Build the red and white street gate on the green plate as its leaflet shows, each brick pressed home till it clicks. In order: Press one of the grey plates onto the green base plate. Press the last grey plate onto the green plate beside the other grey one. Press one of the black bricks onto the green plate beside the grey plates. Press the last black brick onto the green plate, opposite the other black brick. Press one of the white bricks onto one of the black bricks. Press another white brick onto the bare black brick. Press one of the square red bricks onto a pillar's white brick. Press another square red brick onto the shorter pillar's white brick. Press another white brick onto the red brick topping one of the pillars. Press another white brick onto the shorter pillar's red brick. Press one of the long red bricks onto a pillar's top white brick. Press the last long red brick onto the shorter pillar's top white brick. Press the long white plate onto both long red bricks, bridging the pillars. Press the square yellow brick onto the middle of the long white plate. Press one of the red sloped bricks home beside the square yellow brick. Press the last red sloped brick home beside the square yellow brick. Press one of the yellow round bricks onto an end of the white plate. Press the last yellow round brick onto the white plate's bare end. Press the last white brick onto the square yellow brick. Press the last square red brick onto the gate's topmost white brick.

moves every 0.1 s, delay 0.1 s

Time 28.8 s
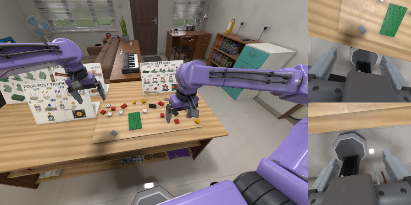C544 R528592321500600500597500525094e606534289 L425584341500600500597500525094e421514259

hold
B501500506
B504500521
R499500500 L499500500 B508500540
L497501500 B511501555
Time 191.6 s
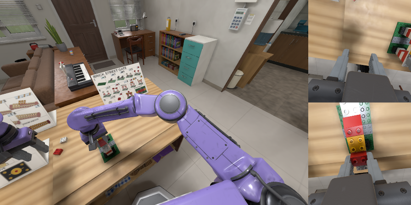C544 R431631309500600501578500562031e513556304 L382607287500600500582500557044e430503238

hold
hold
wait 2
R499500502500501500500
R499500503
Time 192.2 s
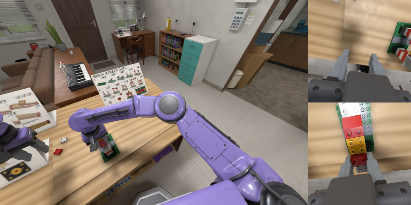C544 R431633309500600501578500562031e513557304 L382607287500600500582500557044e430503238

R499501503
R499501502
R500504501
R500508500500500500500
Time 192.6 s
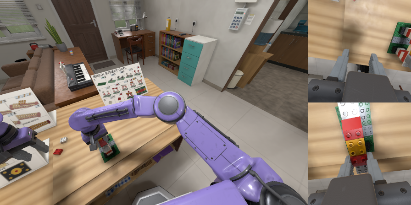C544 R431633310500600501579500562031e512557304 L382607287500600500582500557044e430503238

R500510500e499508502
R500511500
R500510500
R500508500
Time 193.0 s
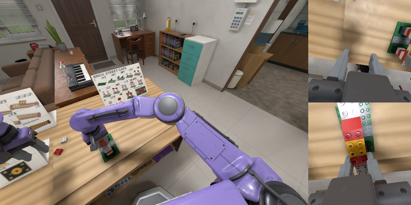C544 R431634310500600501579500562031e512558305 L382607287500600500582500557044e429503239

R500504500
R500500500
R500499500
hold
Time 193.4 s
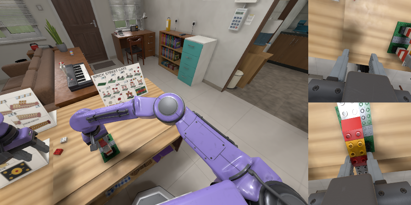C544 R431634310500600501579500562031e512559305 L382608287500600500582500557044e429503239

hold
hold
hold
R500499500500500500514
hold
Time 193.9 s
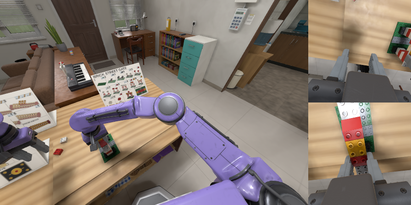C544 R431634310500600500579500562031e512558304 L382608287500600500582500557044e430503238

hold
hold
R501498500
R502485501
R505469503
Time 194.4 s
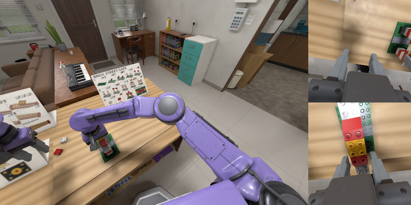C544 R431634310500600500579500562045e512558304 L382608287500600500582500557044e430503238

R515450509500502500500e518472505
R527440515500504500500e531466510
R543443524500505500500e545465516
R557454531500505500500e556469520
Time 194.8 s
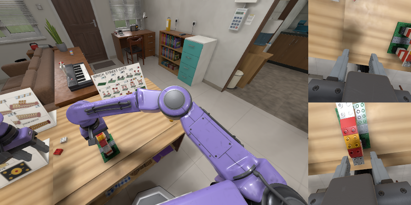C544 R435622312500600501580500560045e517551306 L382608287500600500582500557044e430503238

R567470537499505499500e564476521
R573484540499505499500e568484520
R575497541499505499500e569493518
R576506541499505499500e569499515
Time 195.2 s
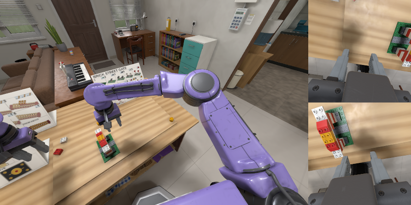C544 R452610322499600501583500556045e535542312 L382607287500600500582500557044e429503238

R576514541499505499500e567506512
R576519540499506499500e565509508
R575524540500506499500e562514505
R574527540500506499500e559517502
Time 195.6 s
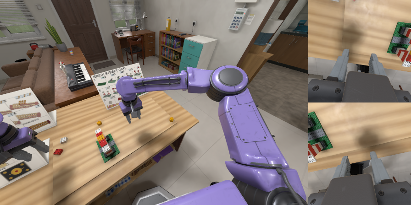C544 R475612335500600500586500551045e556543316 L382607287500600500582500557044e429503238

R573531539500505499500e556521500
R572533539500505499500e552522497
R571536538499505499500e548523495
R570537538500505500500e543524494
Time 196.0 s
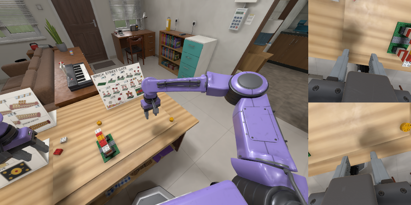C544 R498621347500600500589500546045e574549317 L382607287500600500582500557044e429503238

R568540536500505500500e539525493
R566542535500505500500e534527493
R559541531500505499500
R549538526500504499500
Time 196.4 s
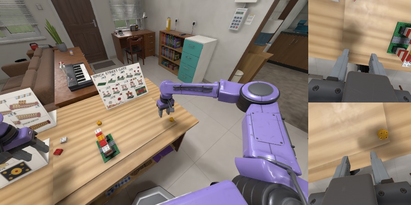C544 R519633359499600500591501541045e587556315 L382607287500600500582500557044e429503238

R536532519
R524525513
R513517507
hold
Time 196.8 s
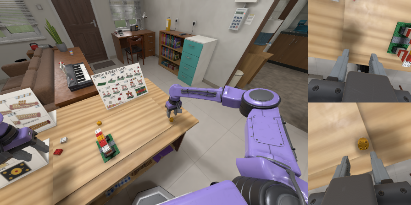C544 R532644366500600499592500538045e591562314 L382607287500600500582500557044e429503238

R502503501
hold
hold
hold
R500500500
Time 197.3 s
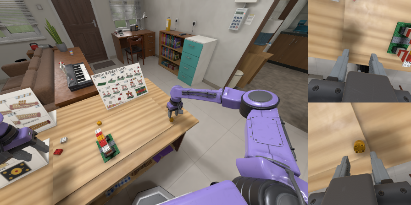C544 R534646367500600500592500538045e592563314 L382607287500600500582500557044e429503238

L500500501500501500500
L502501506499504500500
L505503515497510500500
L509507528494517501500e489508520
L515511542492525501500e483513528
L522514556490531501500e477519536
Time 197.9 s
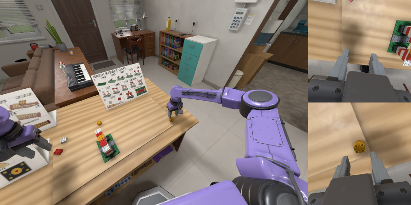C544 R534646367500600500592500538045e592563314 L383608291500600497586501551044e428504241

L530517568491537500500e474526542
L537518578492539499500e471534546
L543518584495540498500e469541548
L544516587499538497500e468547547
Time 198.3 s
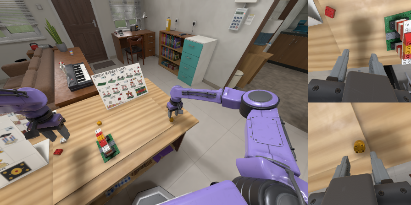C544 R534646367500600500592500538045e592563314 L391613310497599487599505516044e421511253

L541512586503533497500e468551543
L533507582506527496500e469554538
L520503575508519496500e471556532
L505500565509512496500e473555526
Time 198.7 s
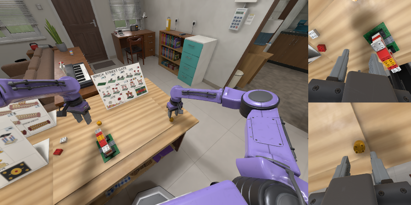C544 R533646367500600500592500538045e592563313 L404617336495599487598502478044e411526267

L490500553509505496500e475552519
L478501540508500497500e478546513
L472503528506497497500e482539508
L472504518505496498500e486530505
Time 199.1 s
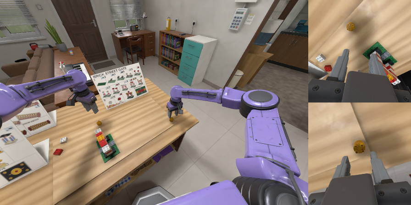C544 R533646367500600500592500538045e592563313 L405618354498600496595500469044e404543275

L478503511503496499500e491521503
L486502505
L494501502
hold
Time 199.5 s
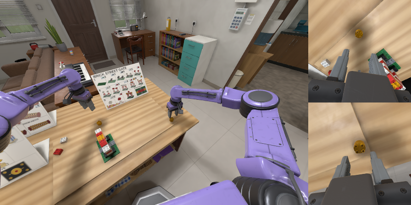C544 R534646367500600500592500538045e592563314 L397619359500600499596499472044e401551276

hold
L500512500
L500526501
L500545501
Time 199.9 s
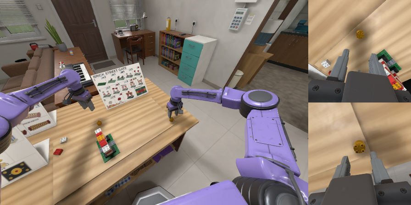C544 R533646367500600500592500538045e592563314 L397620359500600500596500473044e400551276

L500556501
L499558500
L500552500
L500541500
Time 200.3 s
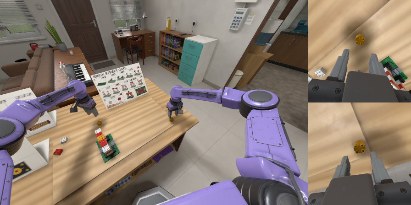C544 R534646367500600500592500538045e592563314 L397634359500600499596500473044e401558278

L500530500
L500518500501500500500
hold
hold
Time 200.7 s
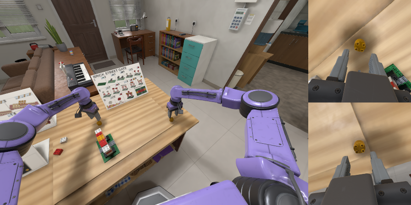C544 R534646367500600500592500538045e592563314 L397646359500600500596500473044e402563280

L500501500
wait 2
L501517500500504500500e499514501
L501532499500508500500
L501541499
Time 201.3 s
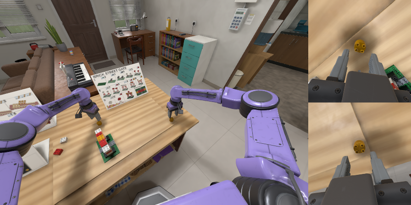C544 R534646367500600500592500538045e592563314 L397647360500600500596500472044e401564280

L500537500500505500500
L500527500
L500517500
L500509500
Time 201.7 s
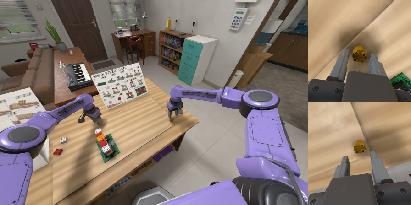C544 R534646367500600500592500538045e592563313 L397658359500600500594500466044e403572282

hold
hold
hold
hold
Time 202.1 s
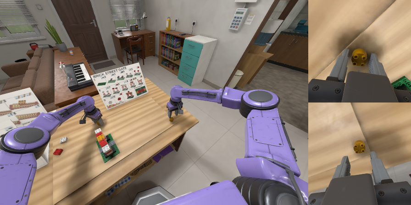C544 R534646367500600500592500538045e592563314 L397661359500600500594500466044e403574282

L500500500500500500460
L500500500500500500460
L500500500500500500460
L500500500500500500490
L500500500500500500490
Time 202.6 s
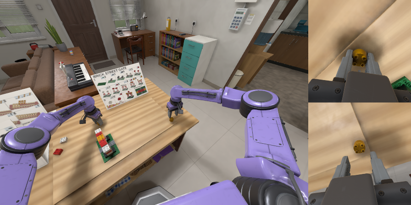C544 R534646367500600500592500538045e592563314 L397661360500600500594500466030e403574282

L500499500500500500490
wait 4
L503486495500497500500
L506471490500493500500
L512455480500481500500
L518447471500469500500
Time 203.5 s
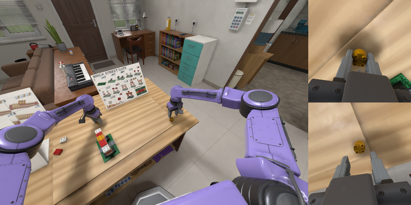C544 R534646367500600500592500538045e592563313 L398656358500600500595500469030e402570281

L523445463500460500500
L526447457499455499500e487436468
L528450453499453499500e493439466
L529453452499453499500e498443465
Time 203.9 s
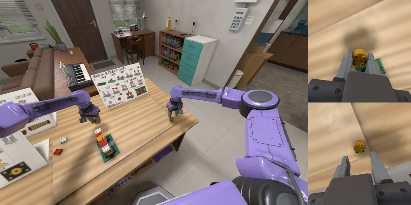C544 R533646367500600500592500538045e592563314 L404640348499600502600501509030e396550273

L528460455499457499500
L525469459498463499500
L520482467498472499500
L515493475499481499500
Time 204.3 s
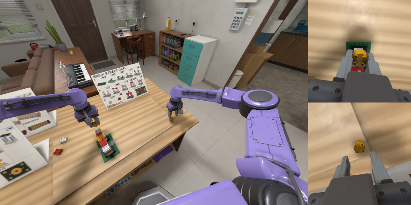C544 R533646367500600500592500538045e592563314 L413627335500600501586500551030e396534263

L509499484499489500500
hold
hold
hold
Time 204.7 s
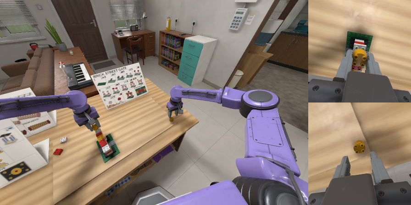C544 R534646367500600500592500538045e592563314 L416626329500600500579500562030e398528259

hold
L501507500
L501513500500501499500
L501517499
L501516499
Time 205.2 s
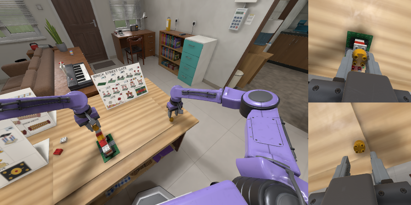C544 R534646367500600500592500538045e592563314 L416628329500600500579500562030e398529260

L501512499
L501509499
hold
hold
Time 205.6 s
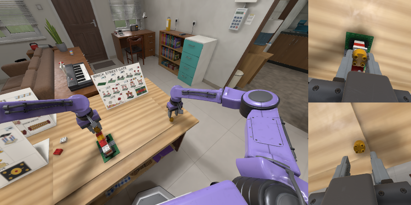C544 R534646367500600500592500538045e592563314 L416632329500600500579500561030e398530261

hold
L500506501
L500510501500501500500
L500512501
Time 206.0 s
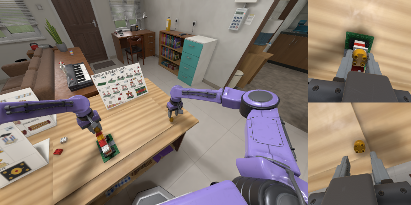C544 R534646367500600500592500538045e592563314 L416633329500600500579500561030e398531262

L500513501e497507504
L500512501
L500511501
L500506501
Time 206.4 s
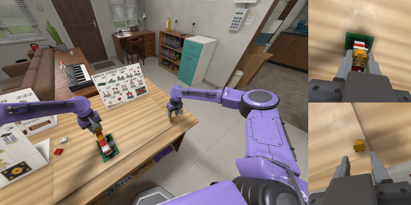C544 R533646367500600500592500538045e591563315 L416634330500600500580500561030e398532263

L500502500
L500501500
hold
hold
